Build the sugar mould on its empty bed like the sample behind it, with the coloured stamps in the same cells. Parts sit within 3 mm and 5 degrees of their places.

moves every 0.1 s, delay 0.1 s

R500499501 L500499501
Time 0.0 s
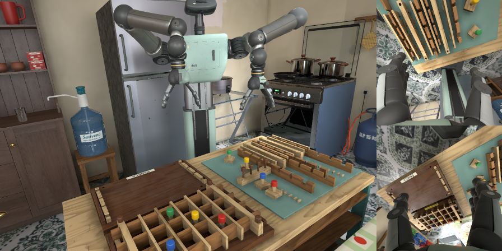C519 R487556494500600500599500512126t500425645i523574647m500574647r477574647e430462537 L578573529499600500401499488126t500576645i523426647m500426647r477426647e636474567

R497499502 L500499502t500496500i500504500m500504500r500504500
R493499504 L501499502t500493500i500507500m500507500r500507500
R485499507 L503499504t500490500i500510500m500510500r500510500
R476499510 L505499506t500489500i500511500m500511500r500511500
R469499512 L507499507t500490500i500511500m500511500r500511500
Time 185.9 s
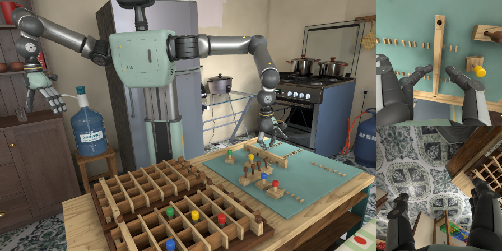C519 R351549474500600500597500476126t500425645i523574647m500574647r477574647e316458536 L585615498509600505415510448025t500522645i523400632m500480646r477398630e585503556

L503509502
hold
hold
hold
L499499501
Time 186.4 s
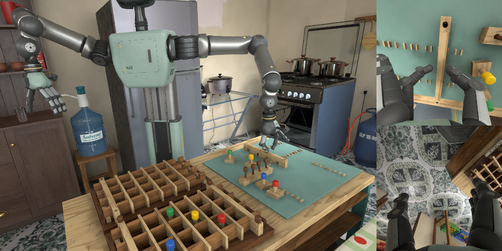C519 R351549474500600500597500476126t500425645i523574647m500574647r477574647e316458536 L587618499509599505415510448025t500522645i523400632m500480646r477398630e585503555

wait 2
L498499501
L498499501
hold
L499499501
hold
L499500502
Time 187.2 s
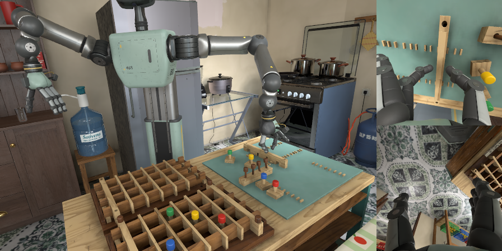C519 R351549474500600500597500476126t500425645i523574647m500574647r477574647e316458536 L586618499509599504415510448025t500522645i523400632m500480646r477398630e585503555

L494504509
L489509516
L489510517e499503509
L492509514
L495506508
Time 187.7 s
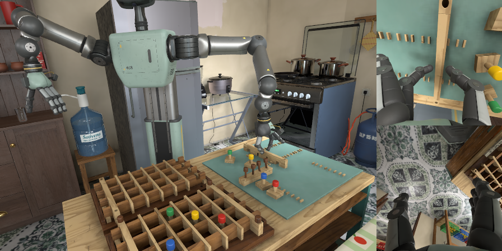C519 R351549474500600500597500476126t500425645i523574647m500574647r477574647e316458537 L583622504509599504415510448025t500522645i523400632m500480646r477398630e584503558

L498503504
L499501501
hold
hold
hold
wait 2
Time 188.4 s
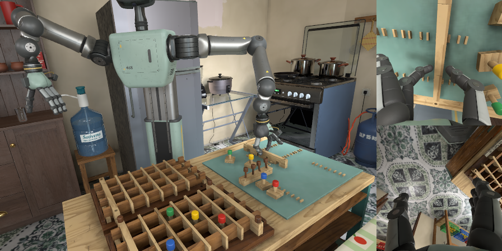C519 R351549474500600500597500476126t500425645i523574647m500574647r477574647e316458536 L582624505509599504415510448025t500522645i523400632m500480646r477398630e584503558

L500498502
hold
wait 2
Lt500498500i500497498m500503500
Lt500496500m500505500
hold
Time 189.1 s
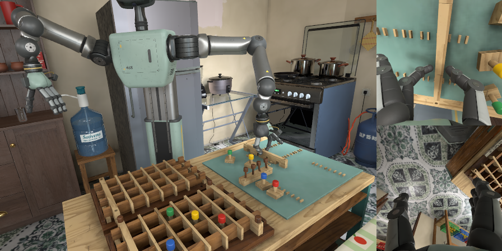C519 R351549474500600500597500476126t500425645i523574647m500574647r477574647e316458536 L582624505509599504415510448023t500522645i523399631m500481647r477398630e584503558

Lt500496500m500505500
Lt500496500m500505500
Lt500496500m500505500
Lt500498499m500505498
Lt500492497i500504504m500513494r500502502
Lt500487494i500506505m500521489r500506505
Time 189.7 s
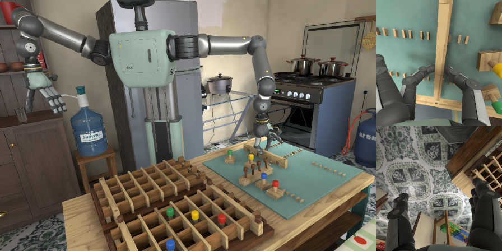C519 R351549474500600500597500476126t500425645i523574647m500574647r477574647e316458536 L582623505509599504415510448015t500518645i523398629m500486647r477398630e584503558

Lt500485494i500506505m500522489r500508506
L499496501t500484493i500506505m500522489r500507506
L499489502i500506505m500522490r500506505
L499478502t500485494i500507505r500507504
L498464502e497493517
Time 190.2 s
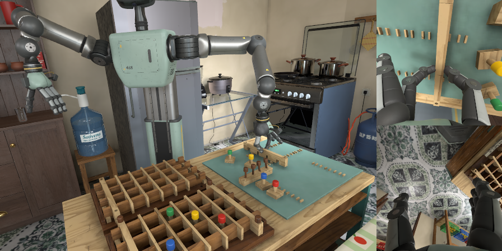C519 R351549474500600500597500476126t500425645i523574647m500574647r477574647e316458536 L582621506509599504415510448012t500517644i523406636m500487646r477406637e584503559

L491457499e497493514
Re501499499 L480457494i500505503e500485500
Re501501500 L469465489i500506503e503477483
L457479484e504479466
L449492482i500505503e505492459
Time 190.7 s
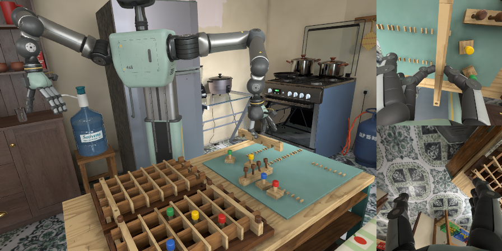C519 R351549474500600500597500476126t500425645i523574647m500574647r477574647e316458536 L572601502510599504415510448012t500517644i523415642m500487646r477416643e584495562

L447498482i500505503e504508457
L448499482
L448500483500501501500i500502501
L447499482
L446499482
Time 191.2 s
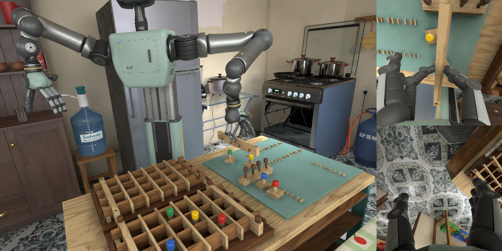C519 R351549474500600500597500476126t500425645i523574647m500574647r477574647e316458537 L544600492509600505415510449012t500517644i523420645m500487646r477416643e585497538

L446499482
L447499482
L446499482500500501500e471512438
L447499482e465504439
L447500481e460496440
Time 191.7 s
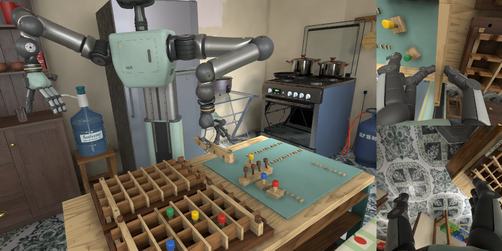C519 R351549474500600500597500476126t500425645i523574647m500574647r477574647e316458537 L514600482508600505415510449012t500517644i523419644m500487646r477416643e575506505

L448502483e454492444
L451506483e453486450
L461511486499501501500e456488462
L474513491
L487512497
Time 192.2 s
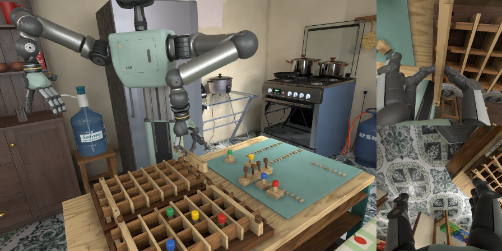C519 R350549474500600500597500476126t500425645i523574647m500574647r477574647e316458537 L490604473508600505414509450012t500517644i523419644m500487646r477416643e551501477

L496509500
L500504500500500500500
hold
hold
hold
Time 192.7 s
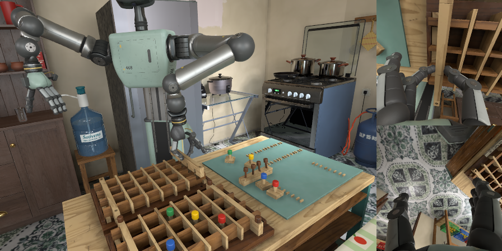C519 R351549474500600500597500476126t500425645i523574647m500574647r477574647e316458537 L488607472508600505414509449012t500517644i523419644m500487646r477416643e547503474

L500501502
L501503502
L501504501
L501505501
L500505501
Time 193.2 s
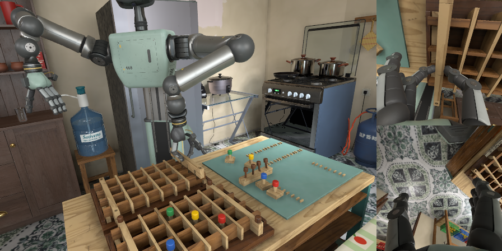C519 R351549474500600500597500476126t500425645i523574647m500574647r477574647e316458537 L488609472508600505414509449012t500517644i523419644m500487646r477416643e547504474

L500505501
L500504501
L500504501
L500505501
L501505501
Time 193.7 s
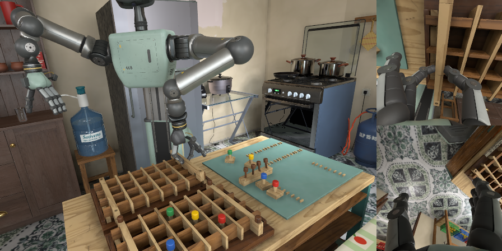C519 R351549474500600500597500476126t500425645i523574647m500574647r477574647e316458537 L488612472508600505414509449012t500517644i523419644m500487646r477416643e546505473

L501505501
L500505501
L500505502
L500504501
L500504501
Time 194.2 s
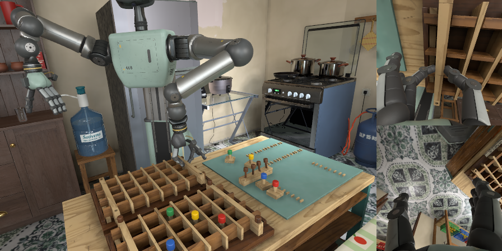C519 R351549474500600500597500476126t500425645i523574647m500574647r477574647e316458537 L488615472508600505414509449012t500517644i523419644m500487646r477416643e546507473

L500504501
L500505501
L500505501
L500505501
L500504501
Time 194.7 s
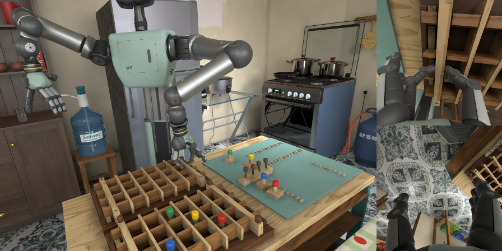C519 R351549474500600500597500476126t500425645i523574647m500574647r477574647e316458537 L488618472508600505414509449012t500517644i523419644m500487646r477416643e545509473

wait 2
Lt500490496i500501500m500515494r500497498
L500499501t500498499i500501500m500504499r500499500
L500498501t500501500i500499500m500499500
L500496501i500499500
L500491501t500501500
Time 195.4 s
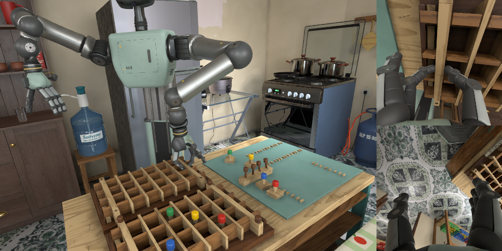C519 R351549474500600500597500476126t500425645i523574647m500574647r477574647e316458537 L488619472508600505414509449014t500518644i523420644m500486647r477417643e545510473

L501486500m500500499r500501501
L507482498499499500500t500504500i500496498m500496500r500497498
L513481497500498500500i500489493m500494500r500490493
L516486496500495500500i500488493r500489492
L519494495500492501500i500489493r500484488
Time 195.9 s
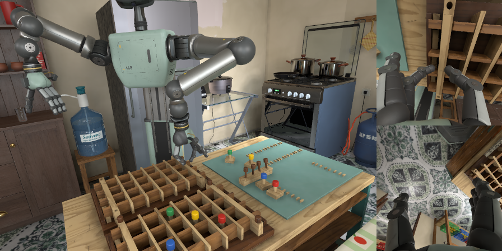C519 R351549474500600500597500476126t500425645i523574647m500574647r477574647e316458537 L490612471507600505415509448020t500521644i523416643m500482646r477415643e549506475

L529498492499489501500i500489492e524493519
L540499489499486501500i500491492r500490492
L548500488499484501500r500495496
L551500488499483502500r500496497
L551499487499483501500r500496497
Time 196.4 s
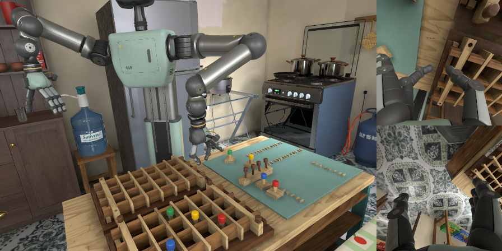C519 R351549474500600500597500476126t500425645i523574647m500574647r477574647e316458537 L508610466504600505429507430025t500522644i523402633m500480646r477403634e564503488

L552499486499482501500i500494494r500496497
L552499486499482501500r500496497
L549500488499484501500
L543499489499486501500i500496496
L534499492500488501500
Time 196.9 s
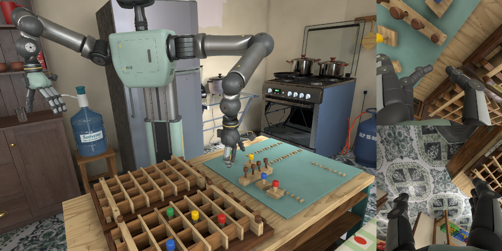C519 R351549474500600500597500476126t500425645i523574647m500574647r477574647e316458537 L536610458500600505454504411025t500522644i523401632m500479646r477399630e575503506

L523499495500492500500i500496496r500498498
L514499497499495500500i500496496
L506498499
hold
Li500496496
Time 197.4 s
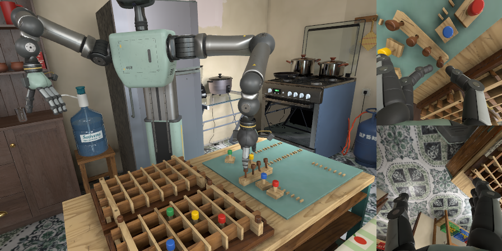C519 R351549474500600500597500476126t500425645i523574647m500574647r477574647e316458537 L548610455498600504467503406025t500522644i523402633m500479646r477399631e578503510

L499499501
L499500501
L499505501
L500510501501500499500i500496496
L500511501
L499508501
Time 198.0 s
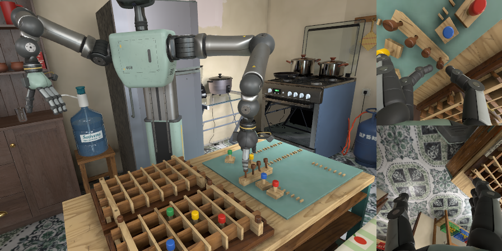C519 R351549474500600500597500476126t500425645i523574647m500574647r477574647e316458537 L548613455498600504467504406025t500522644i523402633m500479646r477399631e577503509

L499505501
L500503501i500496496
hold
hold
hold
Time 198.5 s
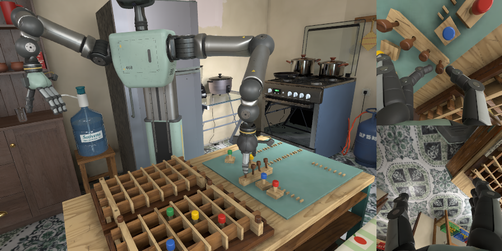C519 R351549474500600500597500476126t500425645i523574647m500574647r477574647e316458537 L548616454499600505467504406025t500522644i523402633m500479646r477399631e576504507

Lt500498500i500495496m500503500r500498498
Lt500496500m500504500
hold
Lt500496500m500504500r500498498
Lt500496500m500504500
Lt500496500m500504500
Lt500496500m500504500
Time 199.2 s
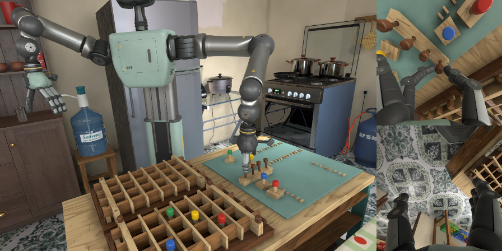C519 R351549474500600500597500476126t500425645i523574647m500574647r477574647e316458537 L548616454499600505467504406015t500518645i523398630m500485646r477400631e576504507

Lt500497499m500506498r500498498
Lt500489495i500502502m500519491r500501500
L499499502t500481491i500505504m500530483r500503503
L499496502t500479490i500508506m500532482r500506504
L500490501t500479490i500507506r500505504
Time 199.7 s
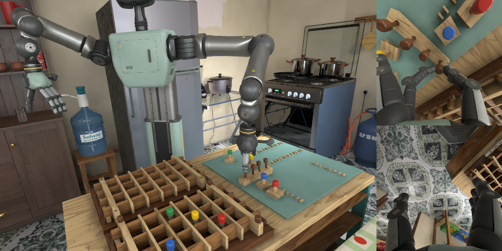C519 R351549474500600500597500476126t500425645i523574647m500574647r477574647e316458537 L548616455499600505467504406011t500516644i523402633m500487645r477403635e576504507

L499478501i500506505r500506504
L498465502i500507504r500507504
L492460501r500505503
L481464502i500503502r500506504
L467475501501500500500r500507504e494493486
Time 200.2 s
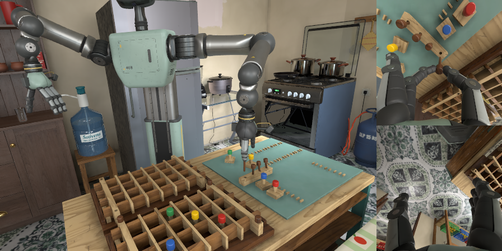C519 R351549474500600500597500476126t500425645i523574647m500574647r477574647e316458537 L546601455499600504467503406010t500515644i523414642m500487645r477412640e578502512

Re501498497 L455487500e487493474
L447496500501500499500r500502501e483495467
L445499501r500502501e480498464
L445498501e477497464
L446499502e474497464
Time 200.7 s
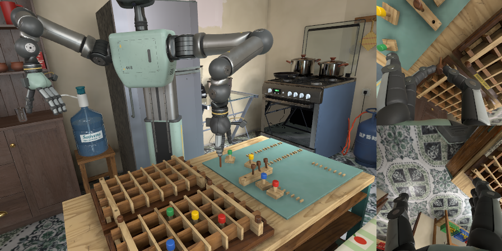C519 R351549473500600500597500476126t500425645i523574647m500574647r477574647e316458537 L520596455500600506467505406010t500515644i523413642m500487645r477418644e572499499

L446500502e470498463
Re501499497 L446499501500500500500e465497462
L445499500e460491463
L444499500e457492465
L445498501500500500500e453496468
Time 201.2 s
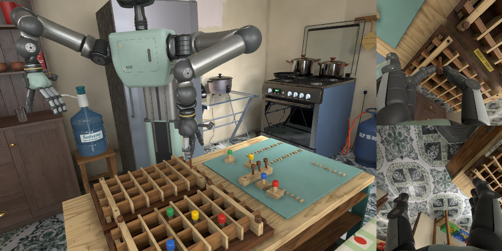C519 R351549474500600500597500476126t500425645i523574647m500574647r477574647e316457537 L491596455500600506467506406010t500515644i523413642m500487645r477419644e555497479

L446498502e450494471
L446499501500500500500e449492474
L447500501e449497478
L446499501e448502482
L447499501501500500500e447503486
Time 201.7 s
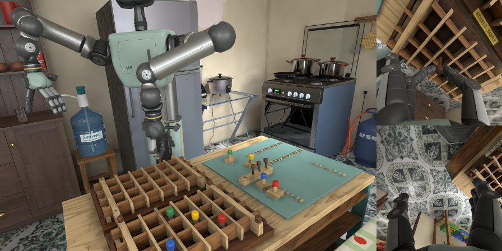C519 R351549474500600500597500476126t500425645i523574647m500574647r477574647e316458537 L461596455501600507467507406010t500515644i523413641m500487645r477419644e528493464

L447500502e448504489
L446498501e446501493
L447499501e444494497
L447500501e443495501
L446499500500500500500
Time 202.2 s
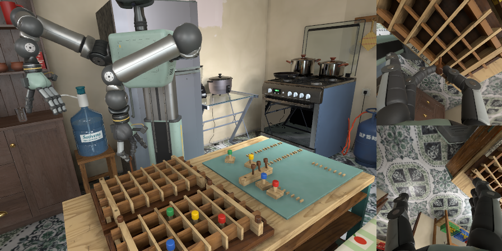C519 R351549474500600500597500476126t500425645i523574647m500574647r477574647e316458537 L431596456502600508467508406010t500515644i523413641m500487645r477419644e499493459

L449500501
L451502501
L459505501
L472506501
L485506500
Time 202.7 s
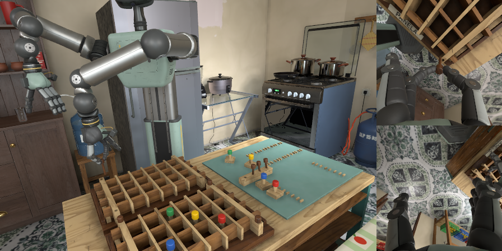C519 R350549474500600500597500476126t500425645i523574647m500574647r477574647e316458537 L405598456503600509467509406010t500515644i523413641m500487645r477419644e471496463

L495505500
hold
hold
L501499501
hold
L501500501
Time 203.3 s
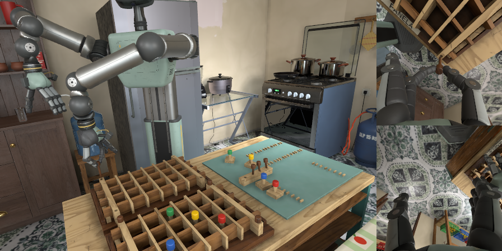C519 R351549474500600500597500476126t500425645i523574647m500574647r477574647e316458537 L402600455502600509467509406010t500515644i523413641m500487645r477419644e467498465

L502503501498500501500
L503504501
L503503501499500501500
L502502501
L501502501
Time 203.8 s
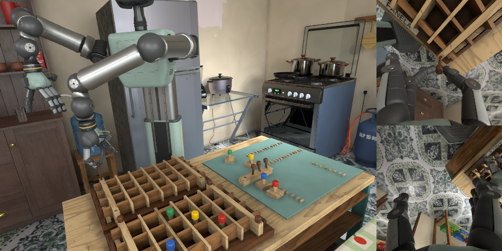C519 R350549474500600500597500476126t500425645i523574647m500574647r477574647e316458537 L402601455501600507467507406010t500515644i523413641m500487645r477419644e468498464

L501502501
L501502501
L501502501
L501502501
L501503501
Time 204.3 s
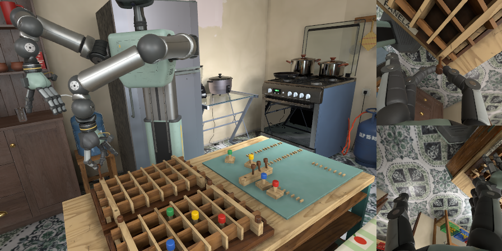C519 R350549474500600500597500476126t500425645i523574647m500574647r477574647e316458537 L402603455501600507467507406010t500515644i523413641m500487645r477419644e468499464

L502504501
L502505501
L501505501
L501505501
L502505501
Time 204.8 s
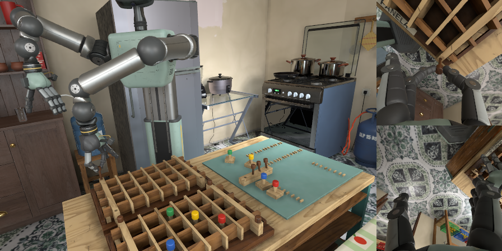C519 R350549474500600500597500476126t500425645i523574647m500574647r477574647e316458537 L402606455501600507467507406010t500515644i523413641m500487645r477419644e467501464

L502505501t500479489m500530484r500501500
L501505501
L501504501
L501504501r500502501
L501505501
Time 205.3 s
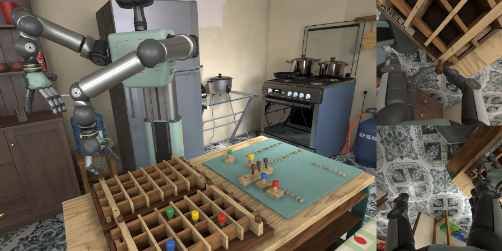C519 R350549474500600500597500476126t500425645i523574647m500574647r477574647e316458537 L402609455501600507467507406010t500515644i523413641m500487646r477420644e467503465

L501505501
L501505501
L501505501
L502505501
L502505501
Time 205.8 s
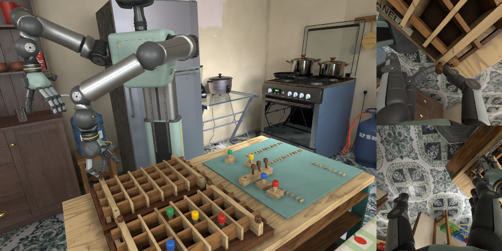C519 R350549474500600500597500476126t500425645i523574647m500574647r477574647e316458537 L402612455501600507467507406010t500515644i523413641m500487646r477422645e466505465

L501504501
L501504501
L501505501
hold
hold
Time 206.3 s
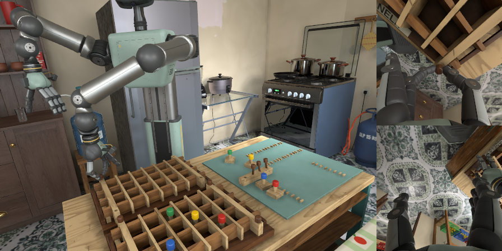C519 R350549474500600500597500476126t500425645i523574647m500574647r477574647e316458537 L402615455501600507467507406010t500515643i523413641m500487646r477422645e465507465

hold
hold
L502500501
L503500500
hold
hold
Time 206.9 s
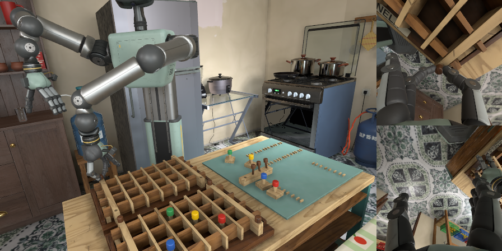C519 R350549474500600500597500476126t500425645i523574647m500574647r477574647e316458537 L403616455501600507467507406010t500515643i523413641m500487646r477422645e466507465

L502498501t500482492m500529485
Lt500492497i500499500m500514495
L501497501t500501500m500501500
L501496501m500499500
L501491501
